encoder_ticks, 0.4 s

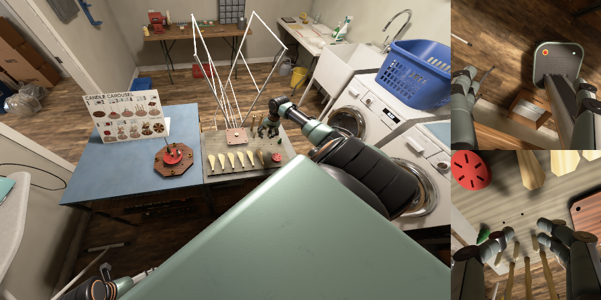R joints 2 54 76 54 -81 -50, 417 -586 919, 4 -1 -100, 79 62 3, 31, tips 0 -25 146, 12 23 147, -12 23 147. L joints -35 5 138 2 -102 92, 225 255 924, 0 4 -100, -3 -100 -4, 126, tips 0 75 145, 12 -74 147, -12 -74 147. Torso joints 846. Base. Camera 109 -46 1597, 45 -35 -82, -61 -79 0
2069,2660,2910,2663,1128,1484,31,0,-25,146,12,23,147,-12,23,147,1645,2104,3620,2068,882,3091,126,0,75,145,12,-74,147,-12,-74,147,846,0,0,2048

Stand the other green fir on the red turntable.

2016,2726,2840,2711,1198,1595,31,0,-24,146,12,23,147,-12,23,147,1646,2104,3620,2067,882,3091,126,0,75,145,12,-74,147,-12,-74,147,846,0,0,2048
